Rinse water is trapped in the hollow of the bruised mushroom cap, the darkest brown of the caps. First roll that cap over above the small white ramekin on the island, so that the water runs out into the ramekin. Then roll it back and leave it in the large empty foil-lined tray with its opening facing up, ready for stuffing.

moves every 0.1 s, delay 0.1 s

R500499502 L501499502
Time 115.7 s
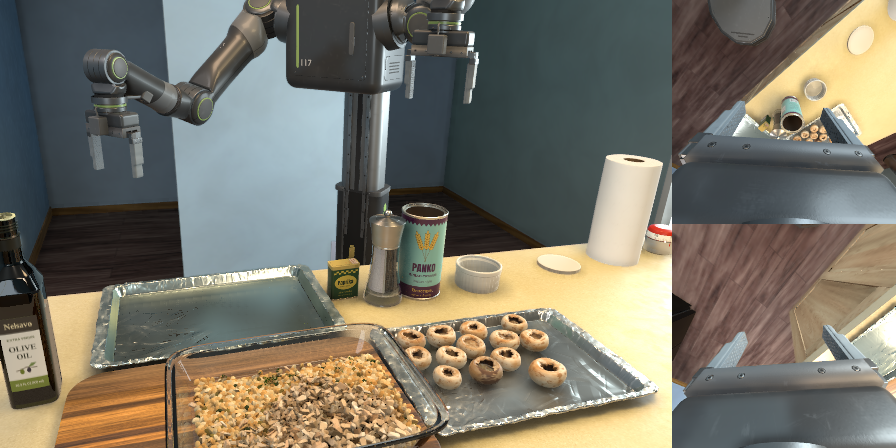C520 R386572527500600500588500452110e411542592 L553528521500600500588500452110e602428553

R500502502 L501501502
R500507502e500506498 L501507502e494505499
R500515502e499514498 L501514502e495514500
R500521501e500519498 L500521502e494518499
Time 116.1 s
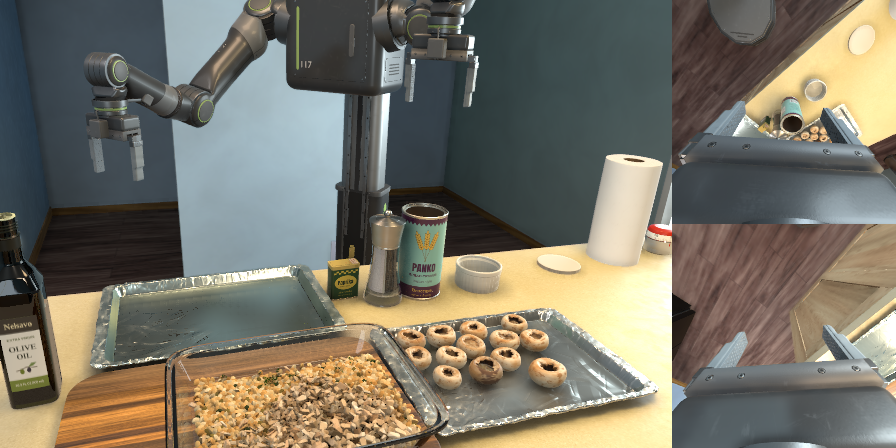C520 R386575527500600500588500452110e411544592 L553531521500600500588500452110e601429552

R499525501e500520499 L500525502e491518496
R499525501e500520499 L501524503e492518497
R500521502e500519499 L501520503e495518499
R501519502e500519498 L501519503e495517499
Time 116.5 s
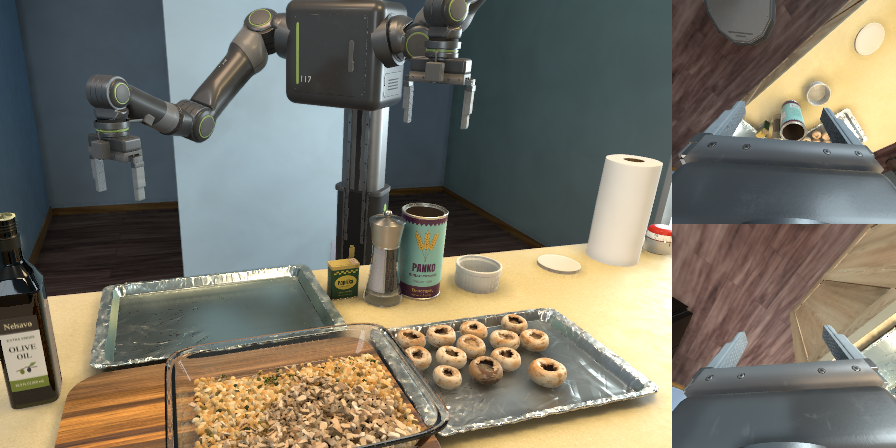C520 R385586527500600500588500452110e411553592 L553541521500600500588500452110e600438552

R500519502e500518498 L501519502e494517498
R500519502e499518498 L501518502e494517499
R500519501e499518498 L500519502e494517499
R500518501e499518498 L500517502e496518500
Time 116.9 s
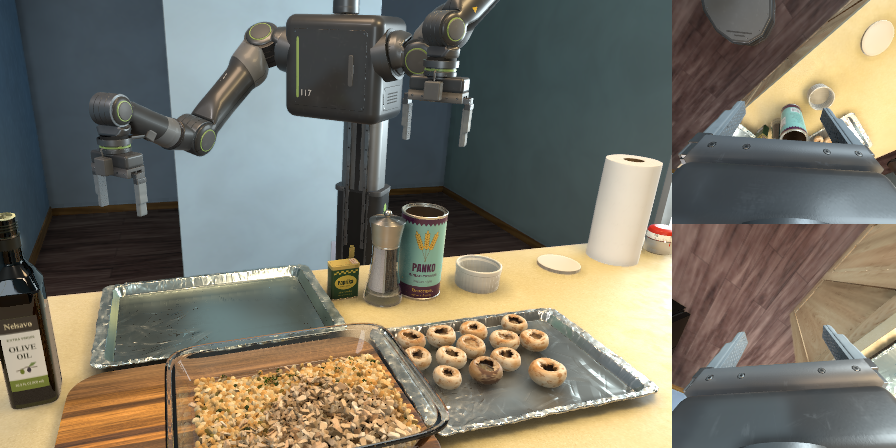C520 R386596527500600500588500452110e411565592 L553551521500600500588500452110e600449552

R499512501e498516497 L501512502e500518503
R499505502 L501505502e499510502
R500500502
hold
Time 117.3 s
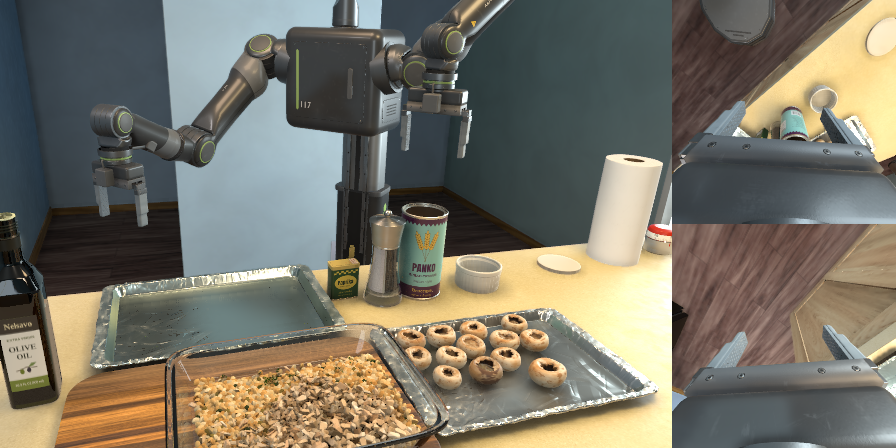C520 R386599527500600500588500452110e411569591 L553555521500600500588500452110e602455553

hold
hold
L501499496498503501460
L501498489497506503460
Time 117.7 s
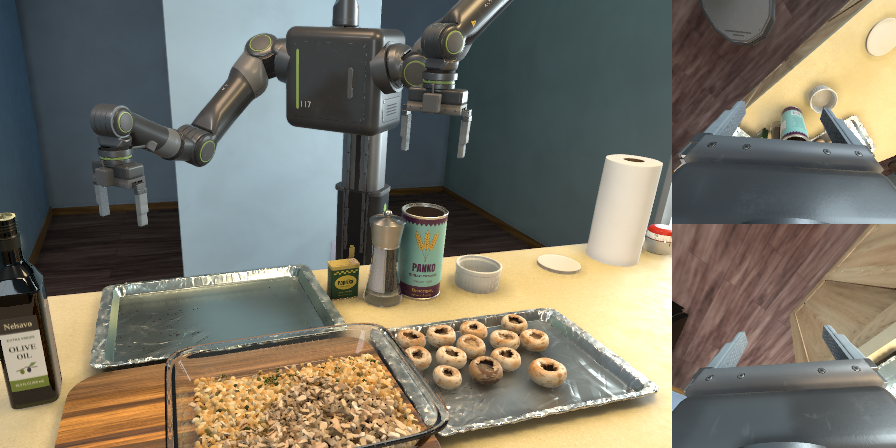C520 R385599527500600500588500452110e411569591 L553555520499600499587500451110e602455553

L502498481496509505460
L503498475494512507500
L504497467491516508500
L506497461488518508462
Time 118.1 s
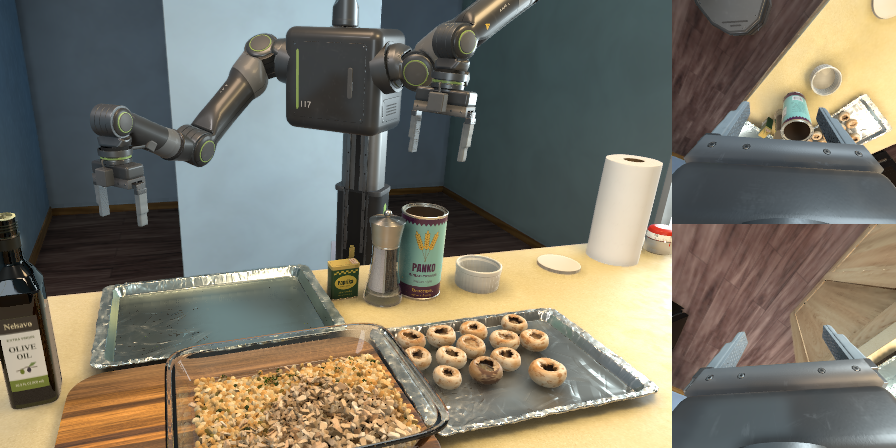C520 R385599527500600500588500452110e411569592 L553554510490599493579503438090e610462552

L508497459486519507500
L510498459485519506500
L512500458484519504500
L513501458483518503500
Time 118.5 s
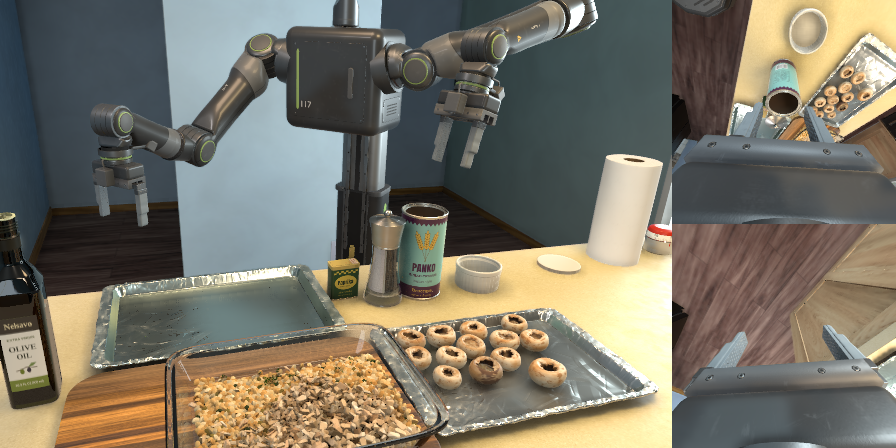C520 R386599527500600500588500452110e411569592 L558554488475594475555493417059e625487550

L514502459482518501500e512537496
L515504460481518499500e513551497
L515507461481517497500
L514510461481516496500
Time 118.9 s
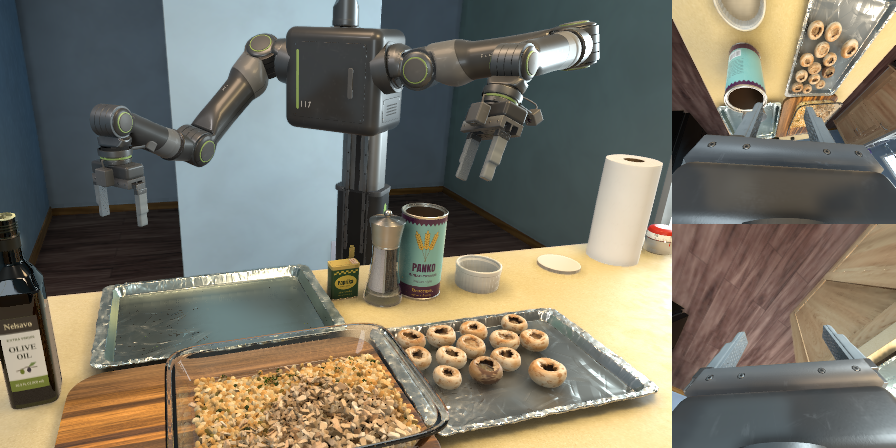C520 R385599527500600500588500452110e411569592 L564556469467585459530469410059e630506549

L512513461481516494500
L509514461480515492500
L506516462481515489500
L503518463482515487500
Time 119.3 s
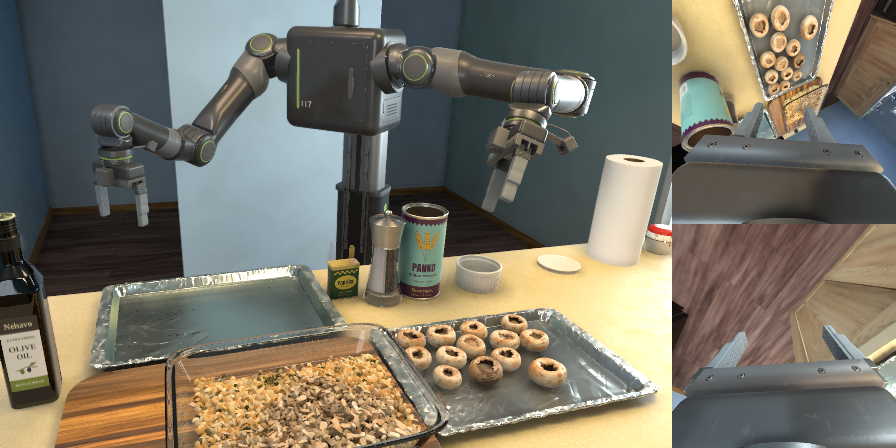C520 R386599527500600500588500452110e411569592 L569563452465576445504443418059e626530544

L500520464483514486500
L498521465484514484500
L495521467486514482500
L492521468487514480500
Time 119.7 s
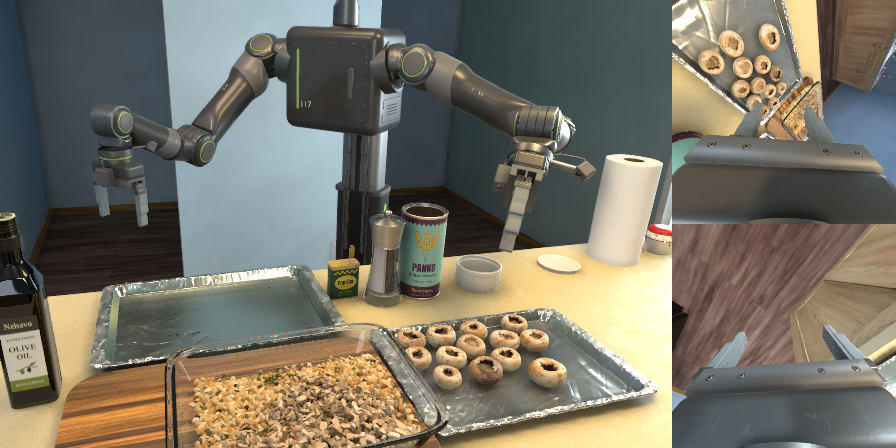C520 R386599527500600500588500452110e411569592 L569572437469571437476430433059e618545539

L489521470489514479500
L488521473491514478500
L487520475493515476500
L486519477494516475500
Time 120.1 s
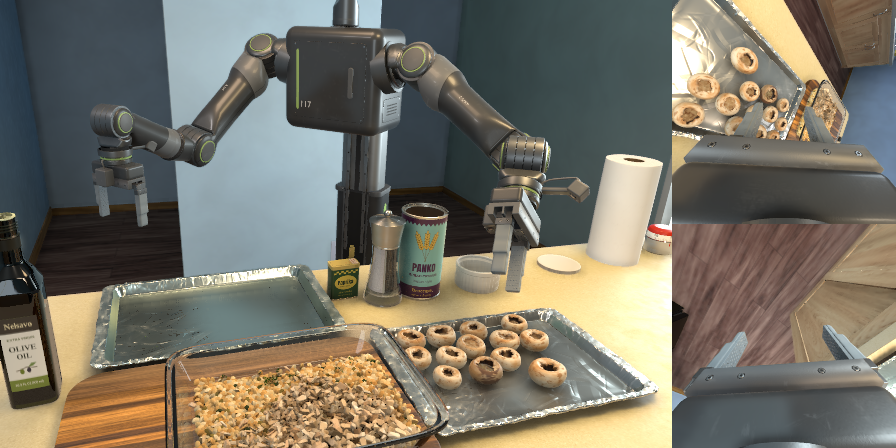C520 R385599527500600500588500452110e411569592 L565583424477571433441436452059e601557531

L487518479496517474500
L488518482498517474500
L490516486500516474500
L493515490501516475500
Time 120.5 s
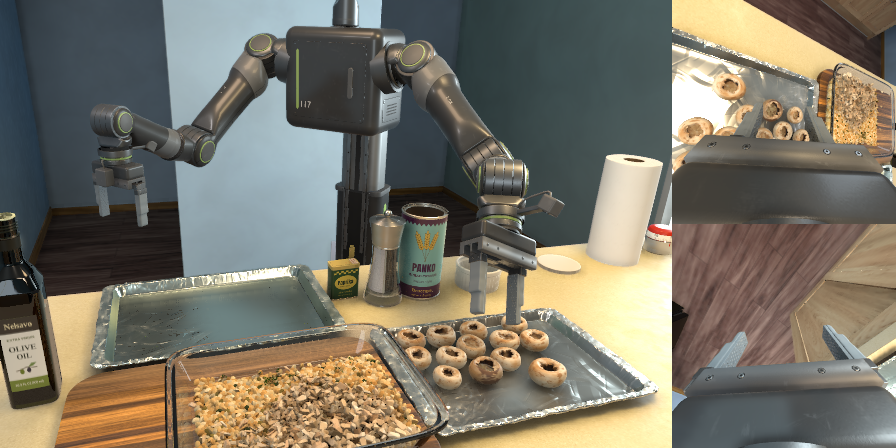C520 R385599527500600500588500452110e411569592 L560592414488576436411464473059e583560522

L497512494503515478500
L500509497503512482500
L501505499503509487500
L501503501502506491500
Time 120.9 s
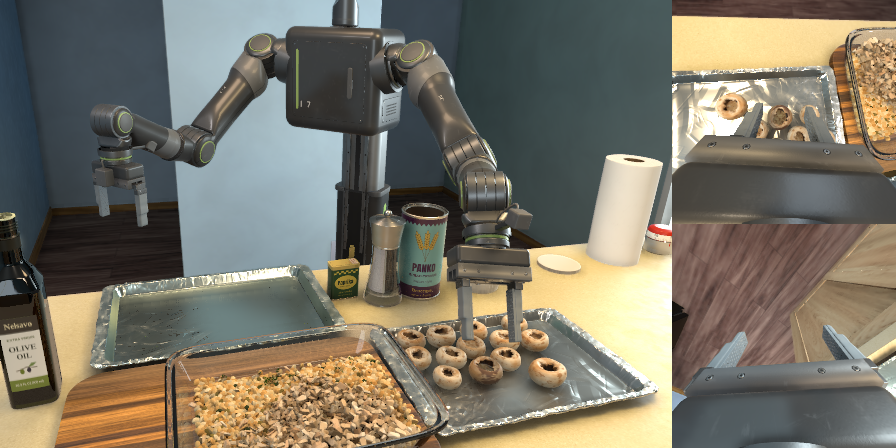C520 R385599527500600500588500452110e411569592 L559598411500581441401494492059e572557517

L501500502501503495500
hold
hold
L500499502
hold
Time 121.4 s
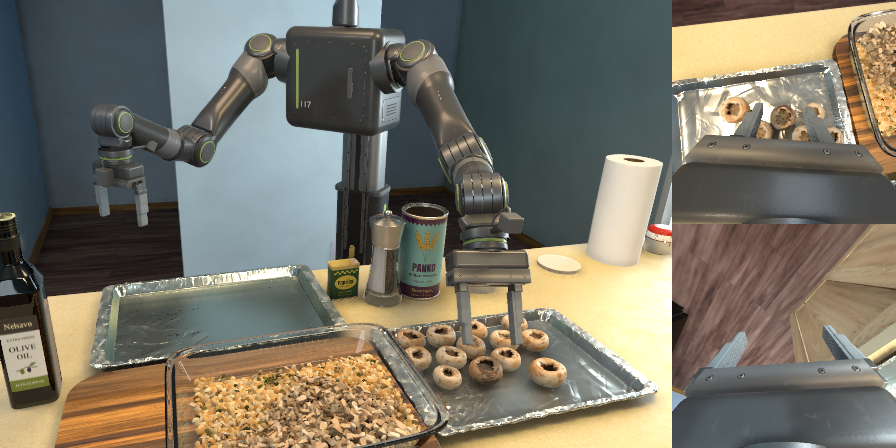C520 R386599527500600500588500452110e411569592 L559599411502582443400500496059e569556515

hold
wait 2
L500497503
L500496505
hold
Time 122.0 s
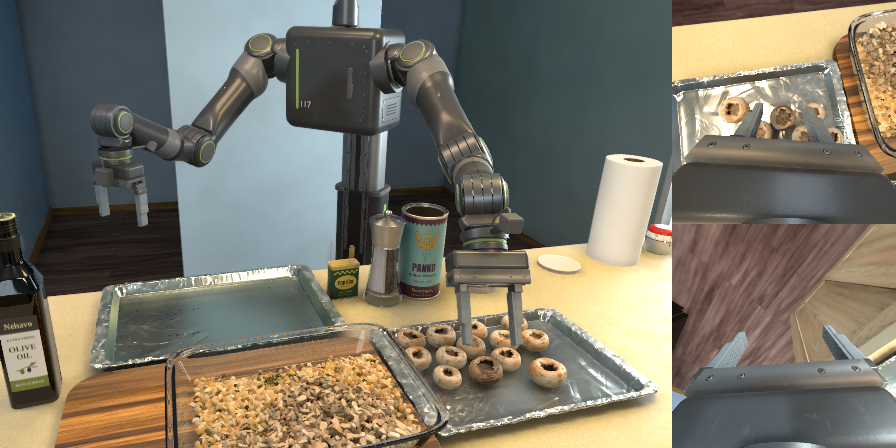C520 R386599527500600500588500452110e411569592 L559599411502582443400500496059e569556515

hold
hold
L499502502500500500497
L499506501501500500496
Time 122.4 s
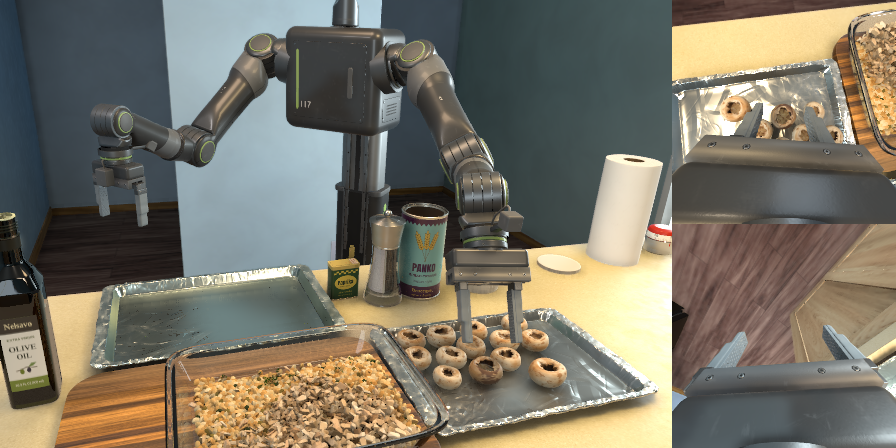C520 R386599527500600500588500452110e411569592 L559599411502582443400500496059e569556516

L499510501502501500500
L498512501503501500497
L498514501502501500500
L499515502
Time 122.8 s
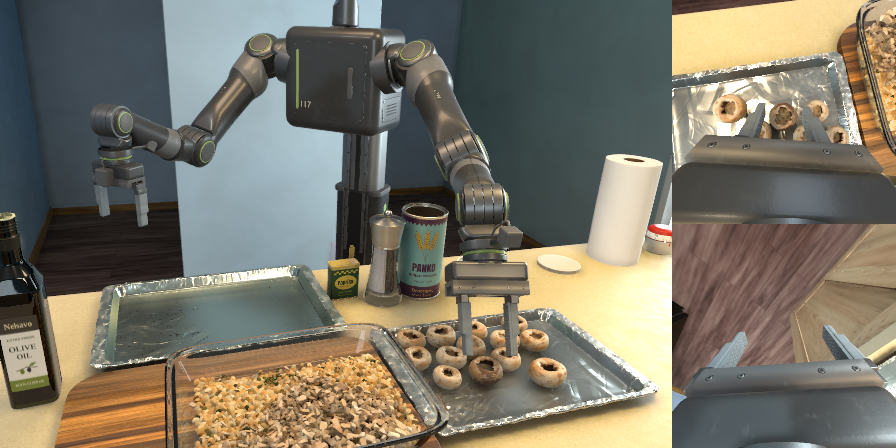C520 R386599527500600500588500452110e411569592 L558604410502584445400500497052e567554514

L500514503
L500511503
L500508504
L500505504
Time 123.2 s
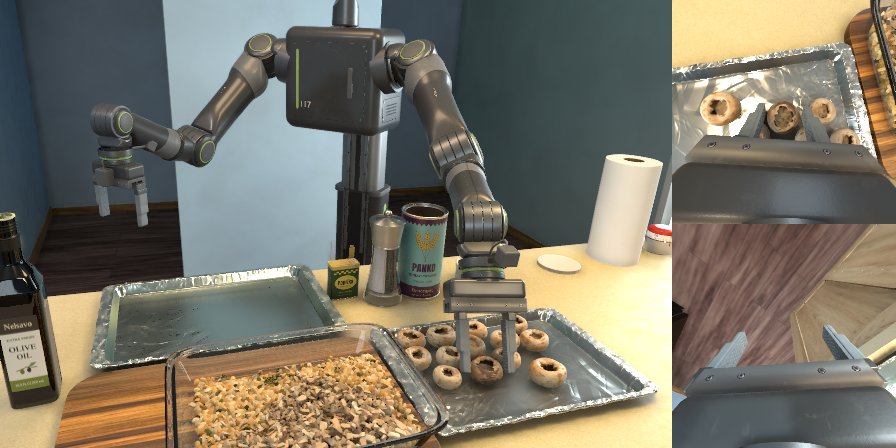C520 R386599527500600500588500452110e411569592 L558611410501584446400500498052e563553513

hold
L499498503
hold
L500498504500500500497
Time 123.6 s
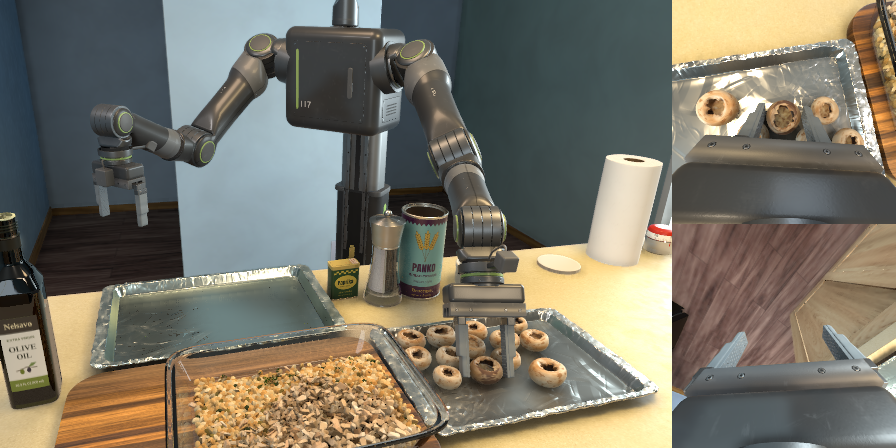C520 R386599527500600500588500452110e411569592 L558612410501584446400500498052e563553513

hold
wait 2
L499497504500500500496
hold
L500498504500500500497
